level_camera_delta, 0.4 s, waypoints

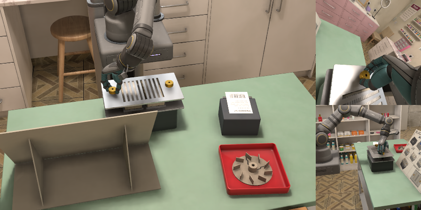R -149 828 1086, 0 100 -1, -84 1 54, 20, tips 13 23 104, 20 56 105, 5 55 105. Base. Camera 1748, 0 64 77, 100 0 0

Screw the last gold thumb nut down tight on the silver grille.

R500500498501568500485t505530487i498483494m500488494 B500500500
